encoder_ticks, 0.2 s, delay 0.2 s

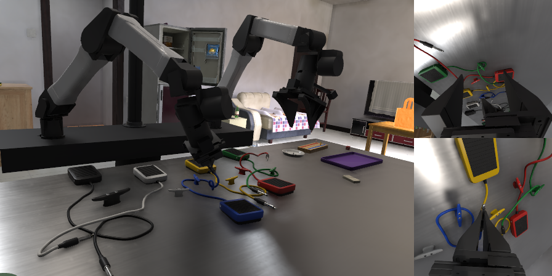R joints 28 48 73 45 66 49, 442 12 850, 2 47 -88, 31 84 45, 5. L joints -5 29 74 75 71 -99, 477 323 946, 7 -32 -95, 99 -5 9, 75. Camera 1053 -434 1088, -80 57 -22, 57 82 7
2362,2589,2876,2561,2799,2604,5,1991,2380,2886,2899,2858,927,75

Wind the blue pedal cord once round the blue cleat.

2305,2651,2766,2702,2696,2413,1,1991,2380,2886,2899,2858,927,75
